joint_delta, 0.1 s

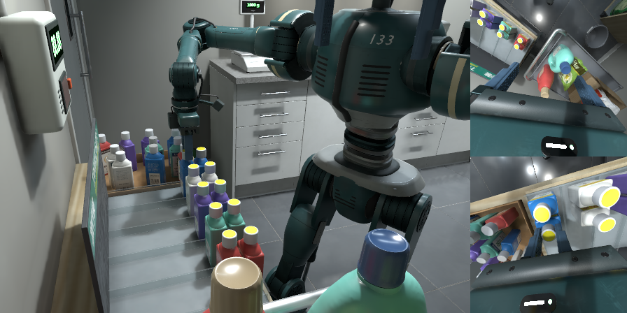R joints 99 78 -112 128 -97 78 -105, 338 -317 131, 0 0 -100, 42 91 0, 26. L joints 149 31 -125 82 -43 99 -141, 438 199 479, 0 0 -100, 0 100 0, 110. Torso joints 468. Base. Camera 834 409 529, -61 -67 -42, -74 67 1

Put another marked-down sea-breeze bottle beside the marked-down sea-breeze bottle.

R500500500500500500500515
